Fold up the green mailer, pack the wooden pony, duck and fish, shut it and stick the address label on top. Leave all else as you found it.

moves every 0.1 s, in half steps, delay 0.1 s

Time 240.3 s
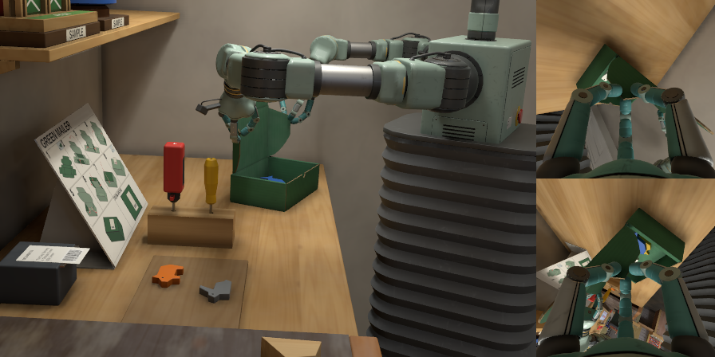C515 R520593757458582461585520451013t500485645i512507644m487507643e616544786 L484592690504582557423466554017t500518646i513492645m487492645e500541588

R501498496i498499501m502499501 Lt500497499i497502499m503502499
Rt500505498i497498498m503498498 Lt500491495i485509493m512507493
Rt500509497i493496496m506496496 Lt500498500i498501500m501500500
Rt500507498i495497497m504497497 Lt500499500i498501499m502501499
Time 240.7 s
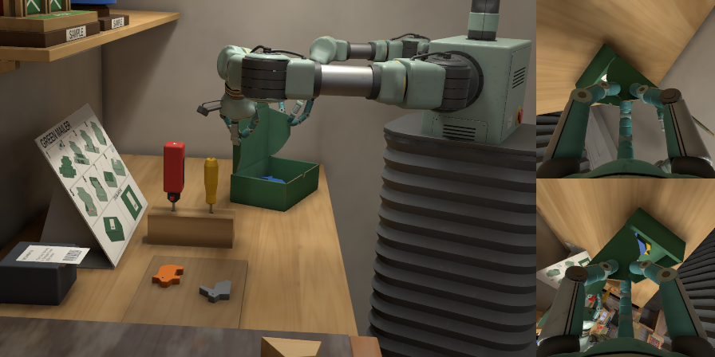C515 R520593756458582461585520451017t500481646i513508646m487508646e615544786 L485593691504582557423466554010t500514645i513493645m490494645e499541589

Rt500504499i496497498m503498499 Lt500493497i490504495m512507493
Rt500504499i495497497m504498498 Lt500487492i483509488m519511487
Rt500505498i494497497m506497497 Lt500491495i487506492m515509491
R503498495500502500500t500505498i493496497m507497497 L506496499500496498500t500492496i488502494m515510489
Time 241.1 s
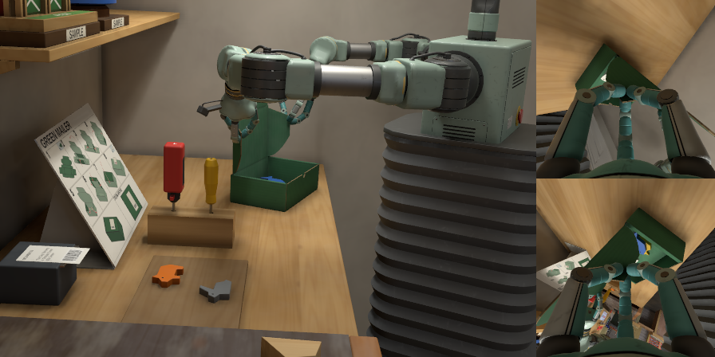C515 R520593756458582461585520451007t500488644i509505644m489506644e615544786 L485593691504582557423466554002t500509643i508498642m493495644e499541589

R503498493498506498500t500505498i493496496m508496496 L512496500499492496500t500490495i488502494m517512488
R504496489495512495500t500506497i492495495m509495495 L520498500500484492500i487502494m517513487
R503498485490520492500t500506497i491495494m510495494 L527500501499478486500t500489494i486502493m518514486
R500498482486530489500t500507497i490495495m512494494 L531502504500470482500t500487492i483503490m521515483
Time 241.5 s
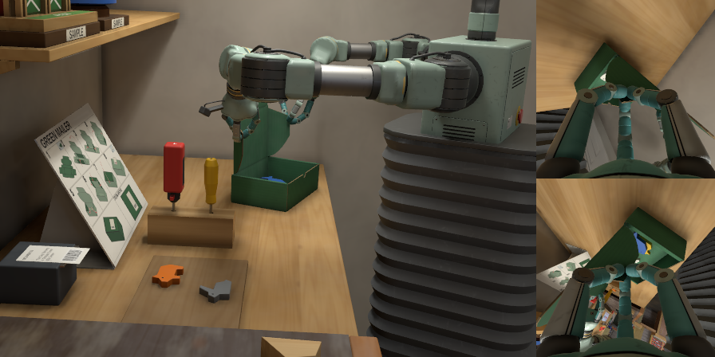C515 R520593755458582462584519448005t500489644i508504644m489505644e615544786 L486592691503582557420468550001t500509643i508499642m493494644e500541588

R500498478483538485500t500508496i490495494m513494493 L534502508500464478500t500485491i481504488m523517480
R499498476480544481500i489494493m514493492 L533504512499458474500i480504488m524517479
R497498476478546480500t500508496i489494493m515492491 L530504517498452470500i480503488m524518479
R496498478476546480500t500508495i488494492m516491489 L529502521499446465500i480502488
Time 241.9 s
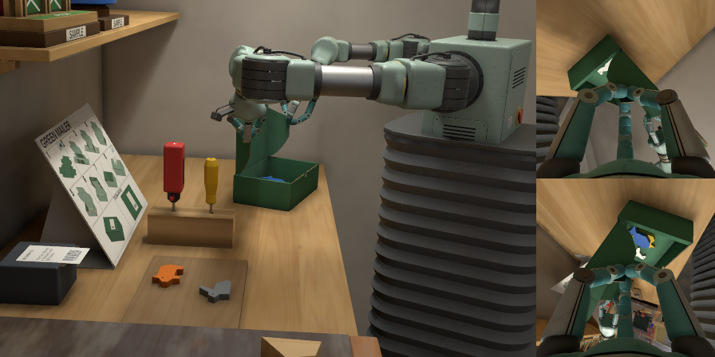C515 R520593752457583463572507431003t500491643i506503643m489506645e615544786 L490593692501582557408478533001t500508643i507500642m493494645e499542588

R494498479476546482500t500509495i488494491m517491488 L527502523501440461500
R494498481476546482500t500510495i487493491m518490488 L523502524500438459500t500485491i480500489m524519478e495510527
R494496481479544484500t500510495i487493491m519489487 L519502523500438459500m524520477e496508529
R494498481479542484500t500511494i486492490m520489486 L517502523501440461500i480499490m524521477
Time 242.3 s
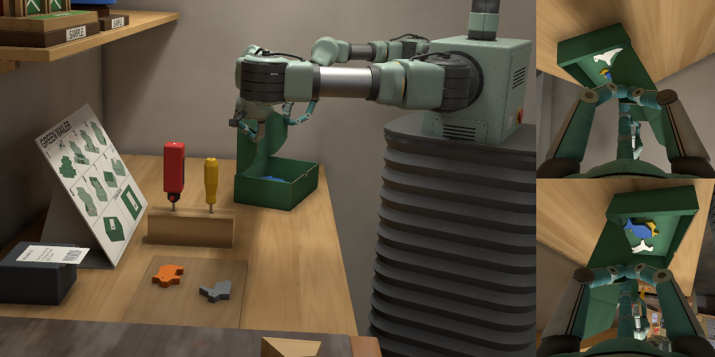C515 R519593749456582464550489414002t500492643i505503642m489506645e614545785 L494593695499582557400498500001t500508643i507501641m492493645e499543591

R492498481479540484500t500511493i486492489m521488485 L515504524503442461500i480498490
R493498483481536485500t500512493i485491489m521487484 L510502522503446463500i479497490m523522477
R491498485481534485500t500513493i484491488m522487483 L508502521503450465500i479496490m523523477
R493498485483532487500 L506502519502454469500i479495491m522524477
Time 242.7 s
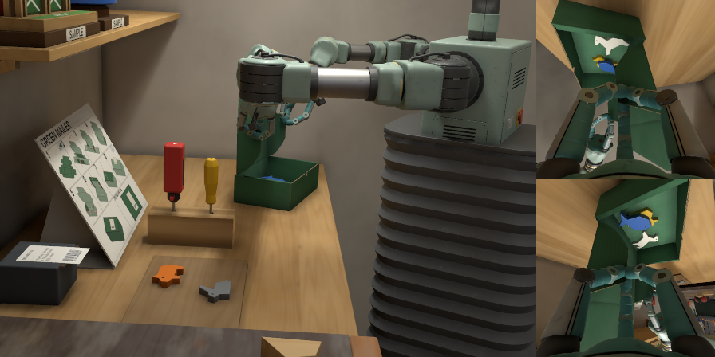C515 R517593747455582465526475407001t500492643i504502642m490507645e612545785 L496593699497582557408520466001t500508643i507501641m492492645e499544595

R493498487484528489500t500514491i483490486m523486481e485496495 L503502518503458473500m522524476
R496498491489520494500e489496496 L502500512502470479500i480494492m522525476
R499498494496506499500e493498497 L501500506502486489500i481493493
R506498501510480508500 L501500494500516510500t500487492i482491494m521526477
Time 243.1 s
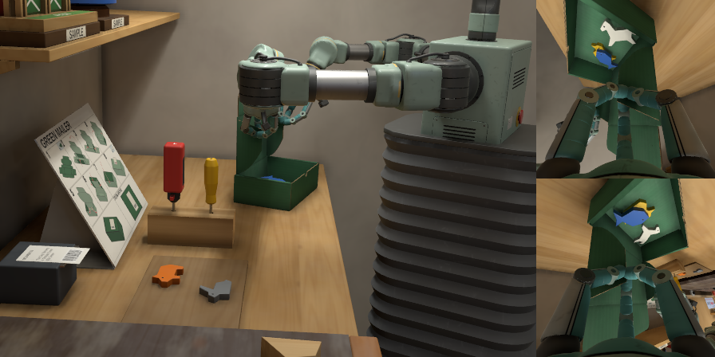C515 R516593746455583466508466406000t500492642i503503641m490507645e611544784 L497593702496583556423533446001t500508643i507501641m492492645e498546598

R514498509522452518500t500510495i488492491m517489488 L500502480499546529500t500490495i487496496m519518483
R520498519532430526500t500504498i496497497m506496496 L496502470498570541500t500497498i496499499m506507495
R521498526539418531500t500499500i501500500m500501500 L491502465499580549500t500501500i501500500m500499500
R518496531539414533500t500498500i502501501m499502500 L487498464500584551500t500502500i502499500m499499500
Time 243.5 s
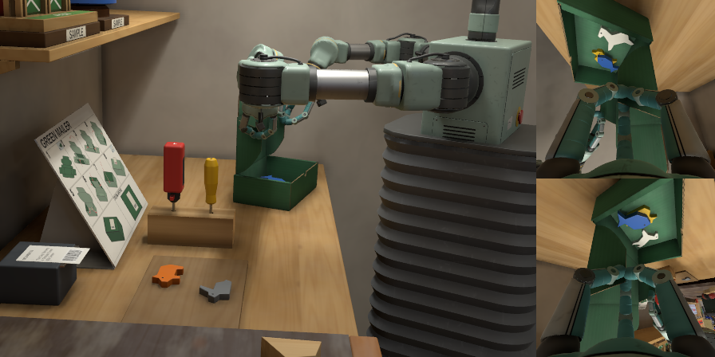C515 R517593747455583465529476407000t500492643i503503641m489506645e612544785 L496593700497583556411523461002t500508643i507501641m492492646e498545596

R517492535539418533500t500500499i500499500m502501500e505502503 L485494464499580549500t500499500i499501500m501500500e504480469
R517482533532430528500t500500499i501500499m500501499e511496504 L485482464500568543500t500500499i499500500m500499500
R519474535525444524500t500497500i503501500m498502500 L486472462501556535500t500502500i502499500m497498500
R523460534518460517500t500491502i510505502m493504500 L490460459501540524500t500508501i507494502m491496500
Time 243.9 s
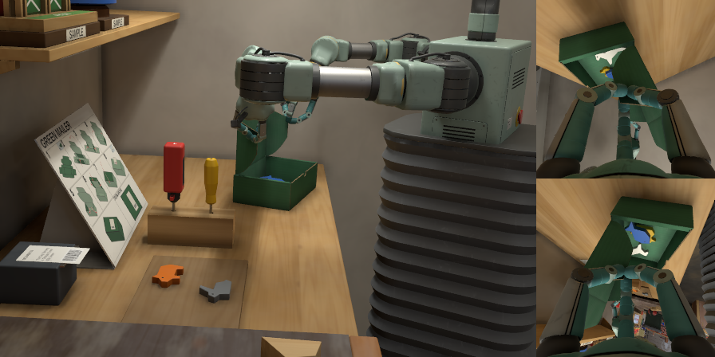C515 R520593753457583463570504429004t500490643i505504642m489508646e615544786 L494593694500583556400496506005t500510644i509500642m491491646e499542590

R527452535512472512500t500492503i510505504m494503501 L494452456499528516500t500507502i506493503m493498500
R531444535510482508500t500490503i512507504m492503501 L493442452500518510500t500511503i510490504m490497501
R531440533505490505500t500492502i509505503m494502501 L495440454500512508500t500509502i508492503
R523456522503494504500 L497456466
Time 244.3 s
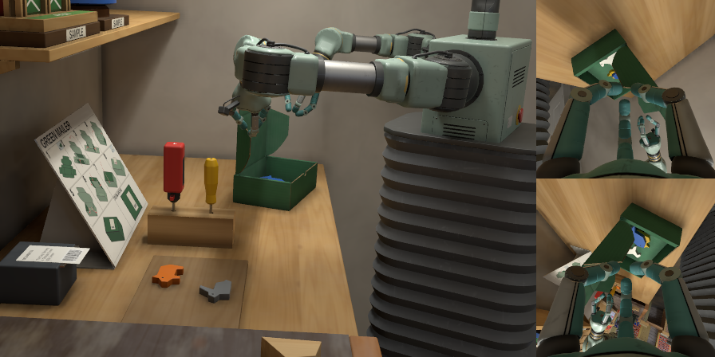C515 R524585759458582462582516445023t500480645i515509645m482511646e620540787 L492586687501582557405484525022t500519645i516493645m483489646e501537584

R512474512i504502501 L500476482
hold
hold
hold
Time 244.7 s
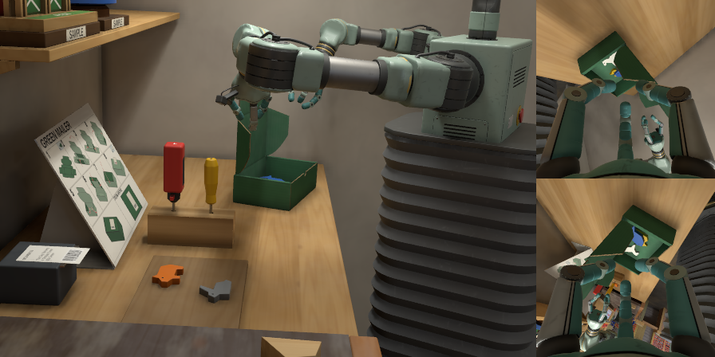C515 R527580762458582462583518448034t500475646i521512647m478513647e622538788 L491580683501583557406482528034t500525646i522488646m478487647e502535580

hold
hold
hold
R501496496
R501496496
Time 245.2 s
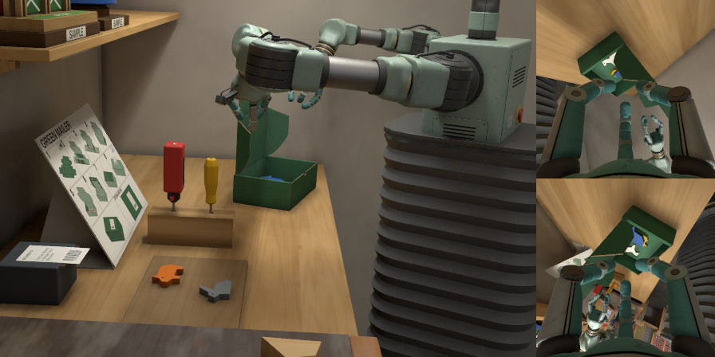C515 R527580762458582462583518448034t500475646i522513647m478513647e622538788 L491580683501583556406482528035t500525646i522488646m478487647e502535580

hold
hold
R489484486511492504500i499500500m501499500 L504508499500500502500t500502500i502499500m498500499
R476470472520480508500t500504499i494496498m506496498 L506520501499498506500t500504500i503498500m497499499
R461452455531468512500t500503500i497498500m503498500 L508534500498498511500i503498500m497499500
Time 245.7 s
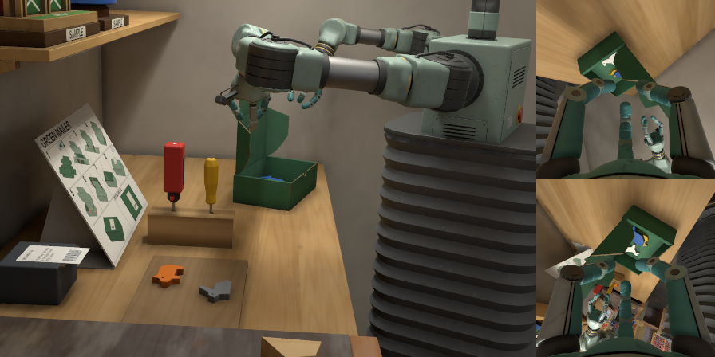C515 R526580762458582462584519449034t500475646i522513647m478512647e622538788 L491580683501583556406482528035t500526646i522488646m478487647e502535580

R449442445539460513500t500504499i495497498m505497498 L512544498496498513500t500504500i504497500m496498500
R441434436546454516500t500510496i487493494m513493494 L515554495494496513500
R436432431548450515500t500503501i497499501m503499501 L519560492495496515500t500504500i504498500m496498500
R433434427547448513500t500501502i500500503m500500503 L519566492496496513500
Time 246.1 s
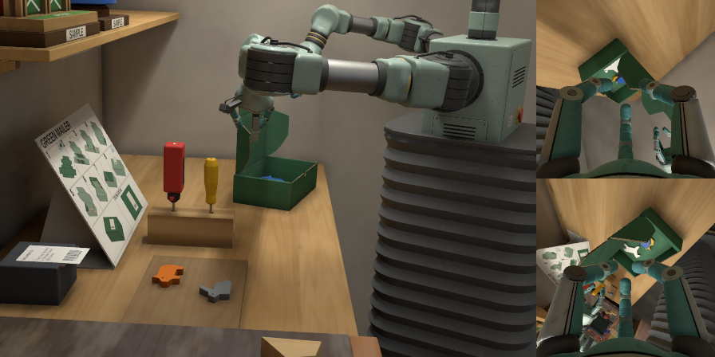C515 R518571754459586471590534473018t500481645i514508644m486508644e611530784 L492588683494584555407476527045t500531646i526485646m474485646e501537581

R430440424549446511500t500500502i502501503m498501503 L519570492496496513500t500504500i503498500m497498500
R424452423551446510500t500504501i497498501m502498501 L517576493496496513500
R420462422551446509500t500505500m504498500 L516576499496498513500t500503500i503498500m497498500
R414472425550446507500t500505500i496497500m504498500 L520572506496498513500m497498500e494534530
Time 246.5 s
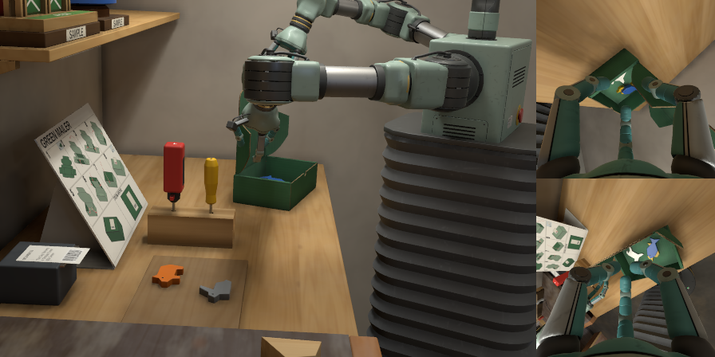C515 R506561742460590483590542513015t500484647i513508647m487507647e596518773 L495600682486584552408469525053t500535647i530483647m471483646e501542581

R415480431547448503500t500505500i495497500m505498500 L523564514496498513500t500503500i503498500m497498500
R424486443541456502500t500505500i495497500m504497500 L526548519496498511500
R439488459535464501500t500505500i495497500m505497500 L527534523496498509500
R465492476523478502500t500505500i496498500m505497500 L520532519
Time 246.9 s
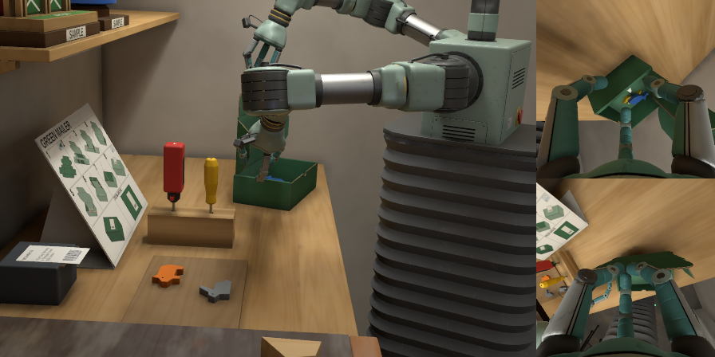C515 R491558730461592497579535550003t500490647i508504647m492505647e580511757 L498612684480584550410464525060t500538647i533481647m467481646e500548586

R486496491t500504498i494497497m506497497 L514536511
Rt500505497i493496496m507496496 L509536502
R504500501t500505497i493496496 L504528501
R508516498 L502522500
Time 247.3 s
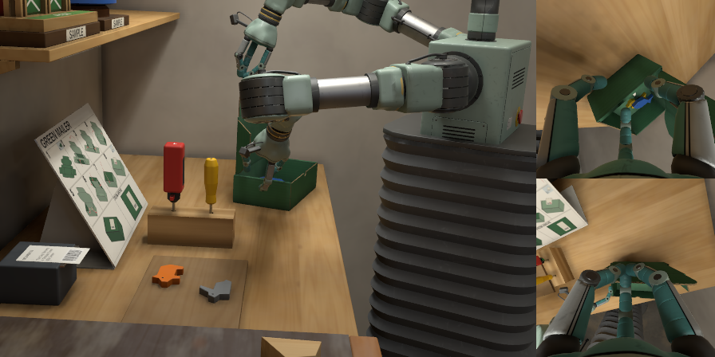C515 R486557727461592502573530561000t500492647i506503647m494504647e575510750 L500618686478584549411462525061t500538647i533481647m467481646e500552590

R511532496 L502518500
R514536497 L502518500
R512530498 L502518500
R514520497 L500516498m503497501
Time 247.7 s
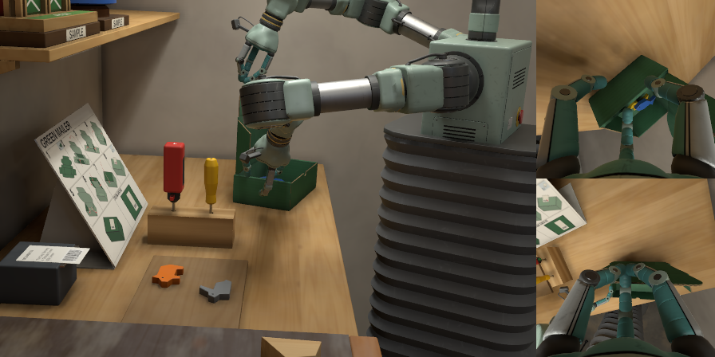C515 R487561727461592503573530561000t500492647i506503647m494504647e576512752 L500621686478584550411462525062t500538647i533481647m464484646e500555590

R518514497500500502500 Lm503496502
R533510490501500504500t500505498
R550510484501500506500m505497497e528492529
R565514477502500508500 Lm505495502
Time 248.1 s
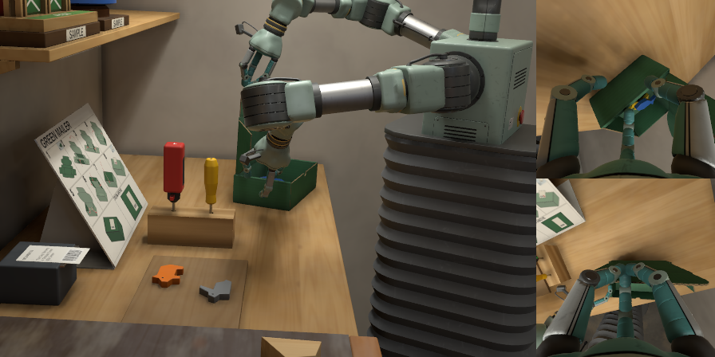C515 R490564726459591503573531561000t500492647i507503647m495503647e577513754 L500621686478583551411462525062t500538647i533481647m462485645e500555589

R573518476502500508500i494497497 Lm506495503
R574524473502502510500m504498498 Lm506494503
R573528476504502511500t500505498 Lm506493503
R567532477505502513500m504499498 Lm507493502
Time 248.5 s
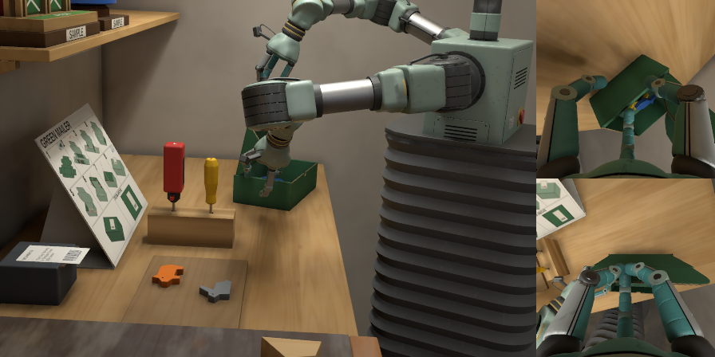C515 R501565722455589504571534561000t500492647i507503648m495502647e584510761 L500621686478583551411462525062t500538647i533481647m463486646e500555589

R561538480505504517500 Lm507492502
R556546483506504521500t500504497 Lm507491501
R550554484507504523500
R542564486506504521500i494497496 Lm508490501
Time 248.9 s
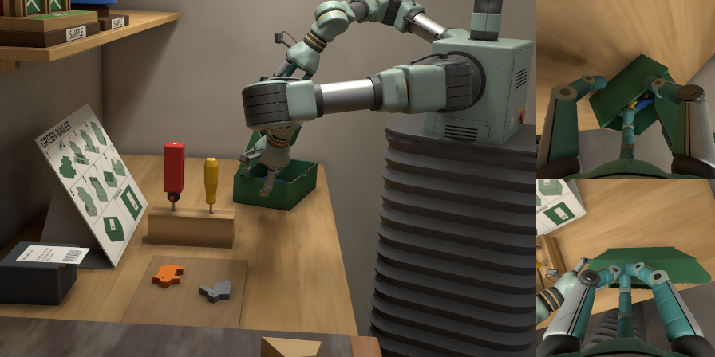C515 R511569718446584508569539561000t500491647i507502648m495502646e589511765 L500621686478583551411462524062t500538647i533481647m464485647e500555589

R531568490503502516500m503500498 L500516500
R521564492i495497497 Lm509489501
R513560495501500504500t500504498 Lm509489501
R504556497501500504500i495497497m504500498 Lm509488501
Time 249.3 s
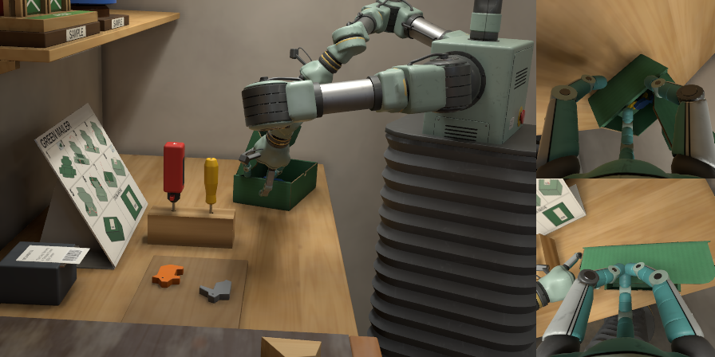C515 R517579716438578511565544561000t500491647i507502647m494502646e589516767 L500621686479583552411462524061t500538647i533481647m465484646e500555589

R496556501501502504500 Lm509488501
R489552504501502506500m503500499 Lm509487500
R483546507502502508500 Lm510487500
R478540510502502508500
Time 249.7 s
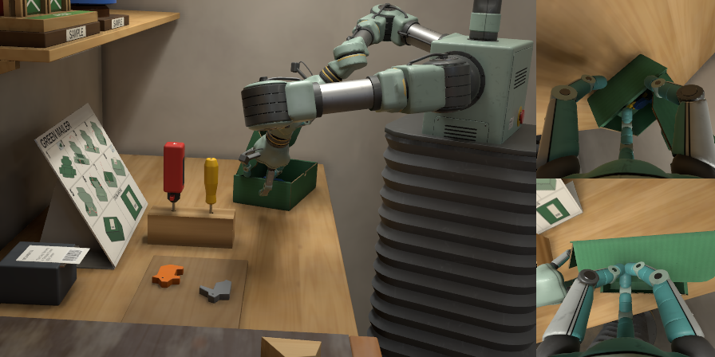C515 R516588716436576511565546561000t500491647i507502647m494503646e586523768 L500621686478583552411462524061t500538647i533481647m465483647e500555589

R476532511502502508500 Lm510487500
R479522508t500503498
R489510504 Lm510486500
R506488499499498496500i496499498
